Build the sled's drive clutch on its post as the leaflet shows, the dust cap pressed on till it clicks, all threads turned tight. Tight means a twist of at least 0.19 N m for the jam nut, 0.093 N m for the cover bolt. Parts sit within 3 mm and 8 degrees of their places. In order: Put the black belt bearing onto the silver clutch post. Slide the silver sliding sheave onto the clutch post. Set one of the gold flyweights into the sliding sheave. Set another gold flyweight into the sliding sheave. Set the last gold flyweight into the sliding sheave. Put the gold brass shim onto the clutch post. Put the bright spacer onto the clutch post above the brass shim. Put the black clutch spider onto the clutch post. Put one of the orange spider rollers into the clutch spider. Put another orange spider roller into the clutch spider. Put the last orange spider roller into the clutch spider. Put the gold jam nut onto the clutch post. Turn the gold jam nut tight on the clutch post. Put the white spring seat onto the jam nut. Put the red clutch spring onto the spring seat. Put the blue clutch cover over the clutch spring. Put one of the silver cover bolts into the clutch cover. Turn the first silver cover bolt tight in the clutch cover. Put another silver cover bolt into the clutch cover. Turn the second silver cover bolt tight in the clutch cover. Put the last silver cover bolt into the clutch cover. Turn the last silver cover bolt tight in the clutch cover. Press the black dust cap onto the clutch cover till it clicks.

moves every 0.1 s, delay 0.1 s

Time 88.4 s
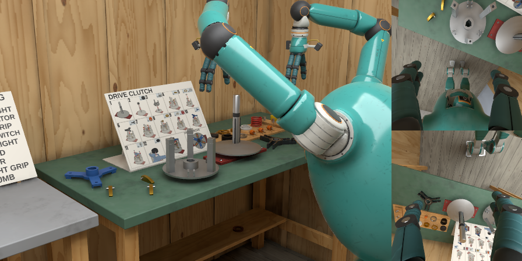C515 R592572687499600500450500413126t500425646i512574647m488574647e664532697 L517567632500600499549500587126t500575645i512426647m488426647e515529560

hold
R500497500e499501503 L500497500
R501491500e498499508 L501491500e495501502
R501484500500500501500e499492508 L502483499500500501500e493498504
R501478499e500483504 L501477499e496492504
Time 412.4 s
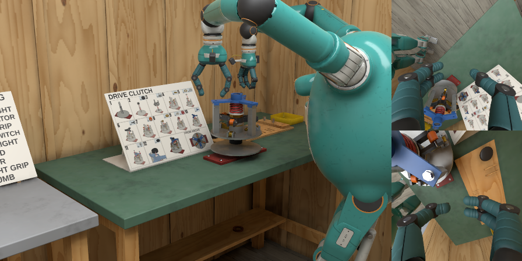C515 R557595753501600500455501589021t500481630i512519631m488519631e628521777 L514574633500600500400500508049t500534645i512467647m488467646e538508563

R526526550500462501500e533515512
R526529549500462500500e529513509
R526528549500462500500
R526529549500462500500
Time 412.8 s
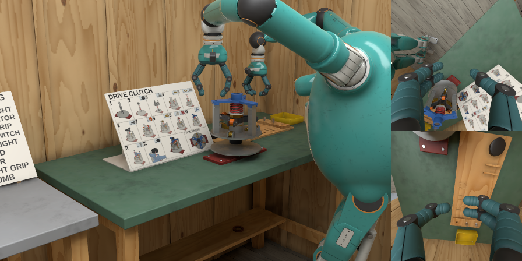C515 R569607775500600500414500551021t500481630i512519631m488519631e641527781 L514574633500600500400500508049t500534645i512467647m488467646e539508563

R526530549500462500500
R525530548500462500500
R525530548500462501500
R525531548500461501500
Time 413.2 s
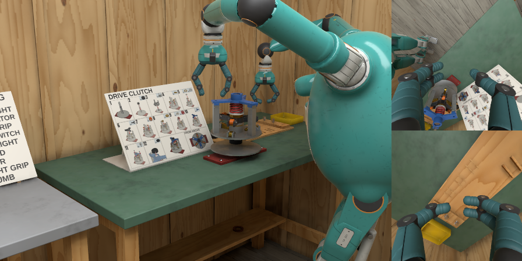C515 R580620796500600500400500496021t500481630i512519631m488519631e648533783 L514574633500600500400500508049t500534645i512467647m488467646e539508563

R525530547500463500500e501512502
R521526540500467500500e497511502
R517521533500473500500
R513516523500481500500
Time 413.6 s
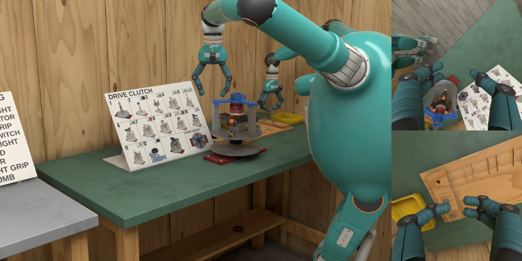C515 R591633816500600500415500447021t500481630i512519631m488519631e647539784 L514574633500600500400500508049t500534645i512467647m488467646e538508563

R507508515501487501500
R503504507
hold
R500500500500500500500
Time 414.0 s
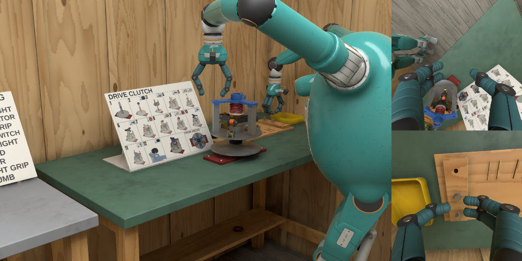C515 R594636821499600500425500434021t500481630i512519631m488519631e647541784 L514574633500600500400500508049t500534645i512467647m488467646e539508563

hold
hold
R500504500i500499500
R500510500t500502499i500498499m500498500
R501515500t500502500i500497500
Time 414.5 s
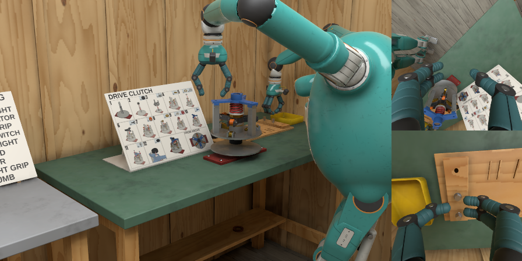C515 R594637821500600500425500434021t500481630i512519631m488519631e647542785 L514574633500600500400500508049t500534645i512467647m488467646e539508563

R501517499500499500500t500503499i500497499m500497499
R500515499t500501500i500498500m500499500
R500510500t500502499i500498499m500497499
R500505500t500499500i500500501m500500501
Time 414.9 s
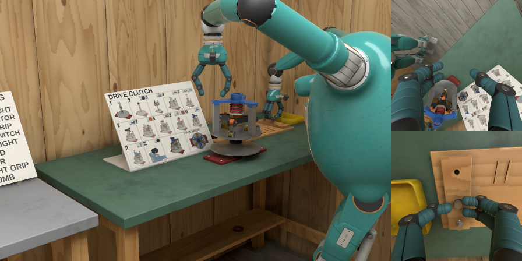C515 R594644821500600500425500434016t500483629i512516630m488516630e645545785 L514574633500600500400500508049t500534645i512467647m488467646e538508563

Ri500501500
Rt500499501
Rt500504501i500496500m500496500
Rt500505500i500495500m500495500
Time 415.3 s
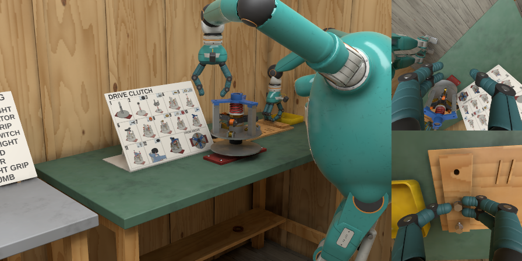C515 R594645821500600500425500434015t500483630i512516630m488516631e645546785 L514574633500600500400500508049t500534645i512467647m488467646e539508563

Rt500505500m500495500
Rt500504500i500495500m500495500
Rt500500499i500499499m500499499
Rt500504497i500496498m500496497
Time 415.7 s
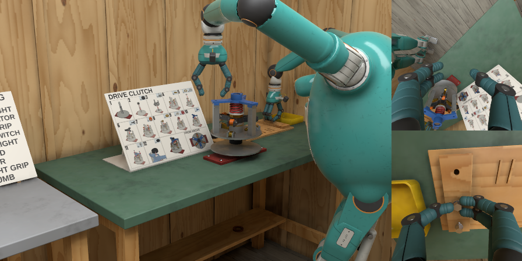C515 R594645821500600500425500434009t500486630i512512631m488512632e645546785 L514574633500600500400500508049t500534645i512467647m488467646e539508563

Rt500507495i500494496m500494496
Rt500508495i500493496m500493496
Rt500509495i500492496m500492496
Rt500509494
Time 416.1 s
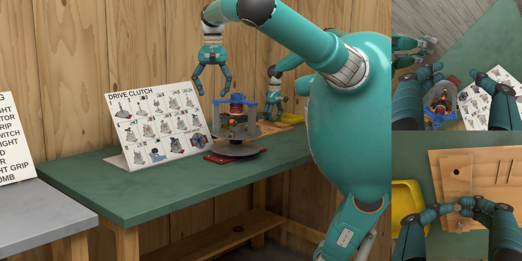C515 R594645821500600500425500434008t500486630i512512631m488512631e645546785 L514574633500600500400500508049t500534645i512467647m488467646e538508563

hold
hold
R500491500
R500480499
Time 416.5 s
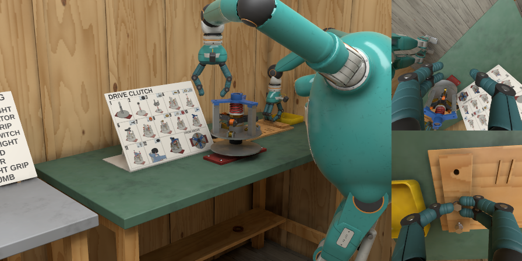C515 R594644821500600500425500434008t500487630i512512631m488512631e645545785 L514574633500600500400500508049t500534645i512467647m488467646e538508563

R498470495500499500500
R495466486500497499500e510479497
R490466472500491499500
R486467460500483500500
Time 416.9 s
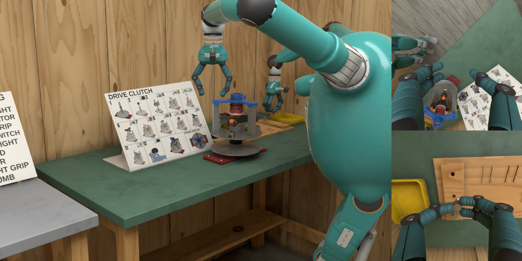C515 R592630814500600500430500429008t500487630i512512631m488512631e650537784 L514574633500600500400500508049t500534645i512467647m488467646e539508563

R484471453500474500500
R483474451499467500500
R483476451499463499500
R483478451499462499500e494490498
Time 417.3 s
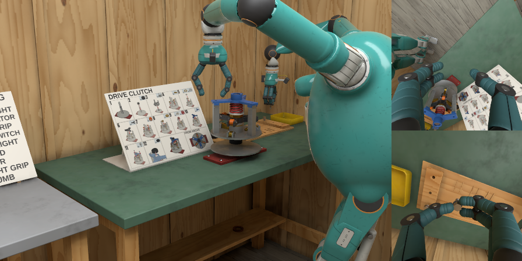C515 R584618793500600500470501405008t500487630i512512631m488512631e653532783 L514574633500600500400500508049t500534645i512467647m488467646e539508563

R483479451499461500500
R483480450499461500500
R483482450499461499500
R483481451500461499500
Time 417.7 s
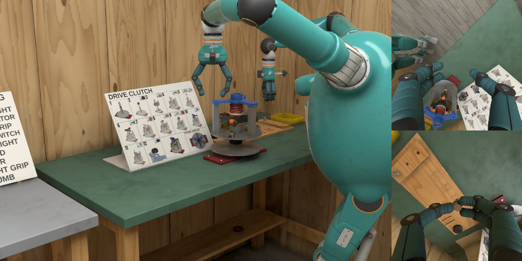C515 R577609771500600500529500404008t500487630i512512631m488512631e647529782 L514574633500600500400500508049t500534645i512467647m488467646e539508563

R483481450500461500500
R483482449499461500500e471492495
R482483450499461500500e467491493
R482483450499461499500e464493491
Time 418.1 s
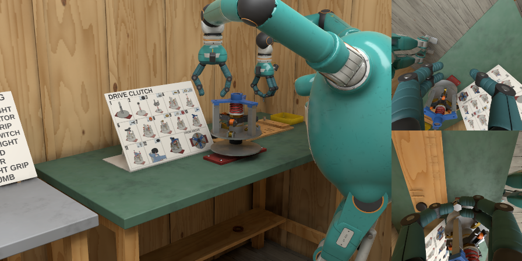C515 R569601749500600501578500438008t500487630i512512631m488512631e634526780 L514574633500600500400500508049t500534645i512467647m488467646e539508563

R483484449499461499500e462494489
R482484449499461500500e461493486
R483486449499461500500e459495483
R482484449499462500500e459495479
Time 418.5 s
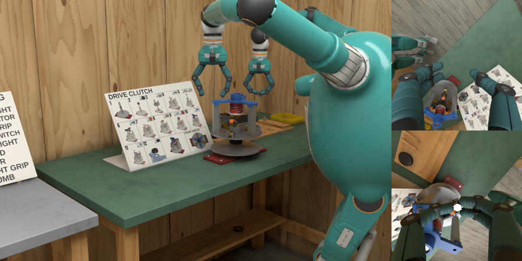C515 R561594726500600500600500493008t500487630i512512631m488512631e617523774 L514574633500600500400500508049t500534645i512467647m488467646e538508563

R482486450500462500500e459496476
R483488451500463500500e461497474
R485492457499468499500e466499475
R488495465499474500500e473500478
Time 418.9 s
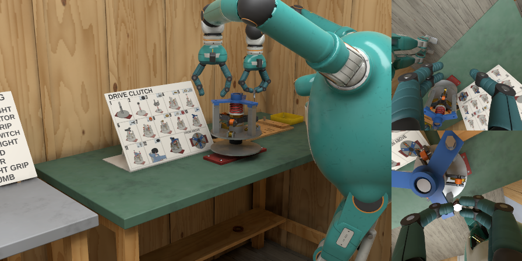C515 R554588705501600501589499546008t500487630i512512631m488512631e600522762 L514574633500600500400500508049t500534645i512467647m488467646e539508563

R492499476499481500500
R495502486500488500500
R498502494
R500501499499499501500
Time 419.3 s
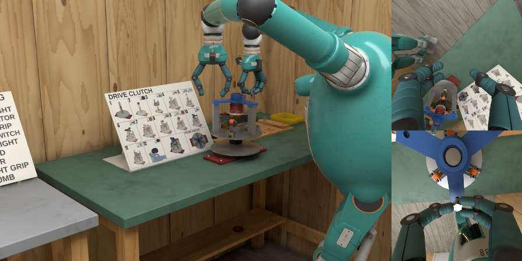C515 R552589697501600501578499563008t500487630i512512631m488512631e594523757 L514574633500600500400500508049t500534645i512467647m488467646e539508563

hold
R500500500500500500500
hold
hold
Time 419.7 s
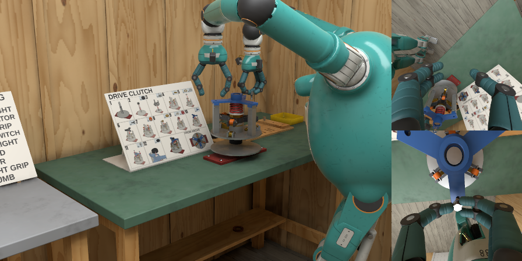C515 R552589697500600500577499563008t500487630i512512631m488512631e594523758 L514574633500600500400500508049t500534645i512467647m488467646e539508563

hold
R501502501501500501500
R503503500502500502500
R502504500
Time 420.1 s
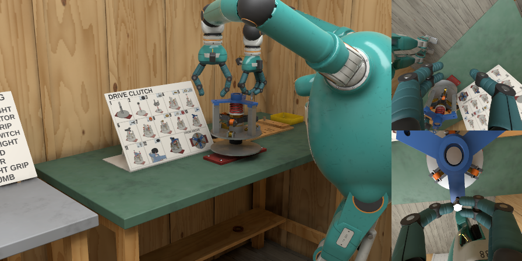C515 R552589697499600502578500563008t500487630i512512631m488512631e594523758 L514574633500600500400500508049t500534645i512467647m488467646e539508563

R501505500
R500506500
R500506500
R500506500
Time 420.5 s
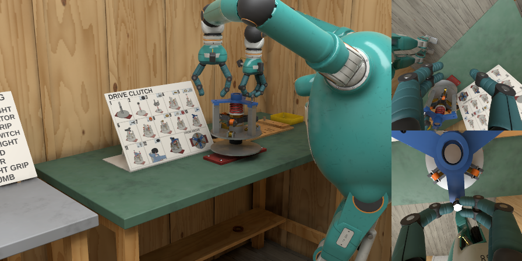C515 R552592697499600502578500563008t500487630i512512631m488512631e594524758 L514574633500600500400500508049t500534645i512467647m488467646e539508563

R500505500
R500505500
R500506500
R500506500
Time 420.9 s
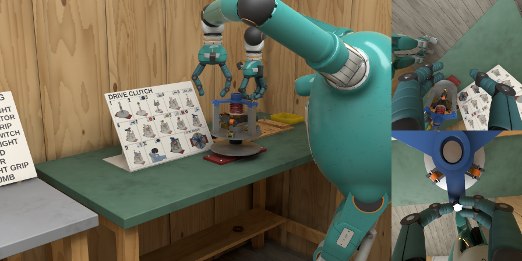C515 R552594697499600502578500563008t500487630i512512631m488512631e593525758 L514574633500600500400500508049t500534645i512467647m488467646e539508563

R500506500
R500505500
R500500500
hold
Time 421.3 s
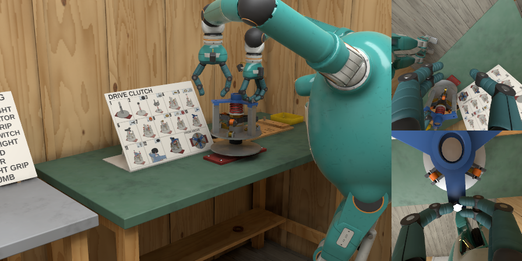C515 R553595697499600502578500563008t500486630i512512631m488512631e593526758 L514574633500600500400500508049t500534645i512467647m488467646e539508563

hold
hold
hold
hold
R499500500500509500500
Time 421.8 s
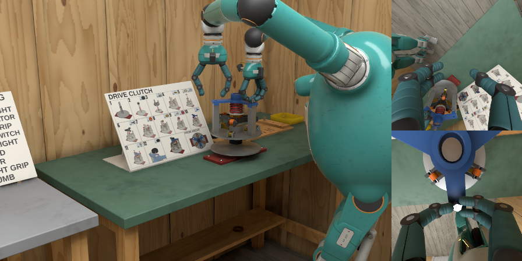C515 R553595697499600502578500563008t500486630i512512631m488512631e593526758 L514574633500600500400500508049t500534645i512467647m488467646e539508563

R499500501500520501500
R499500501500531501500
R499500501500540500500e500493497
R499500501500547500500
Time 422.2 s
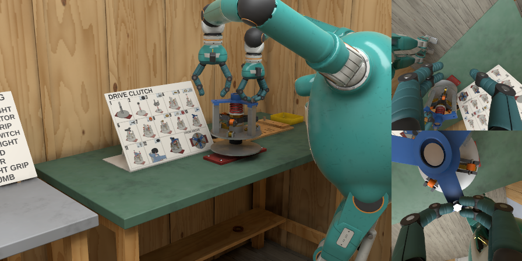C515 R552595697500600502597500524008t500486630i512512631m488512631e593524757 L514574633500600500400500508049t500534645i512467647m488467646e539508563

R500500501501553500500t500508495i500492495
R500500501501556500500e500492496
R500500501500556501500
R500500501500556501500e502491498
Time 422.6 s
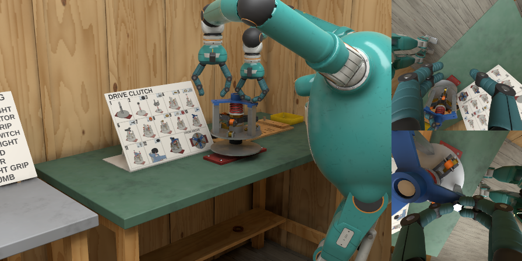C515 R552595697501600502584500445008t500486630i512512631m488512631e593521756 L514574633500600500400500508049t500534645i512467647m488467646e539508563

R500500501500556500500
R500500501501556500500e502491497
R500500501501556500500
R501500500500555501500e504490497
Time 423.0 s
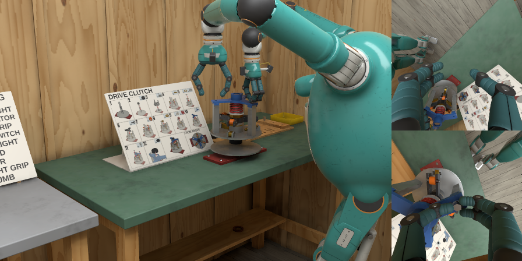C515 R553595698503600500514500401008t500486630i512512631m488512631e594517755 L514574633500600500400500508049t500534645i512467647m488467646e539508563

R501500500500556501500
R501500500500556500500e503489497
R500500500500556500500
R500500500500556500500e504488496
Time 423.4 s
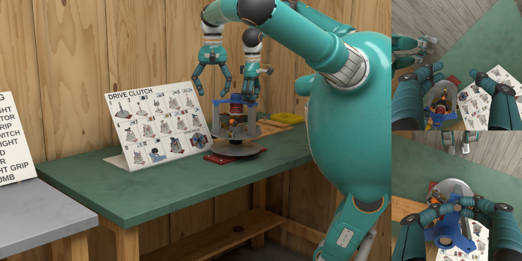C515 R553595697502600498435500424008t500486630i512512631m488512631e596513754 L514574633500600500400500508049t500534645i512467647m488467646e538508563

R501500500500556501500
R500500500501556501500
R500500500500556500500e503486492
R500500500500555500500
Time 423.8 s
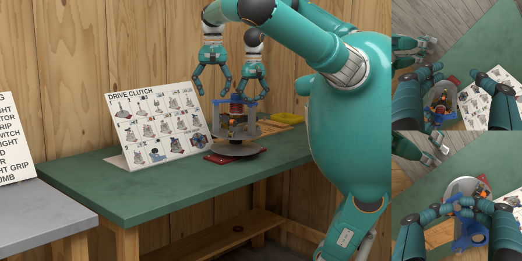C515 R553595697500600497400500499008t500486630i512512631m488512631e597507751 L514574633500600500400500508049t500534645i512467647m488467646e539508563

R500500500500555500500
R500500500500556501500e502485488
R500500500501556501500
R500500500501556500500e501483483
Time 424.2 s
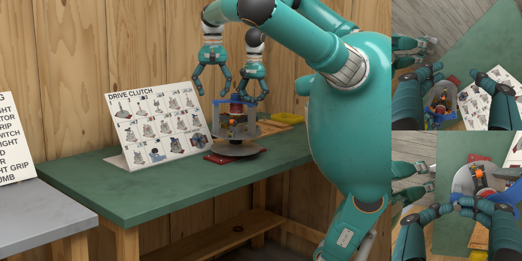C515 R553595697497600499433499574008t500486630i512512631m488512631e598501746 L514574633500600500400500508049t500534645i512467647m488467646e538508563

R500500500500555500500
R500500500500550501500
R500500501500544501500t500507497i500494497m500495498e501487483
R499500501500535500500t500502499i500498499m500498499
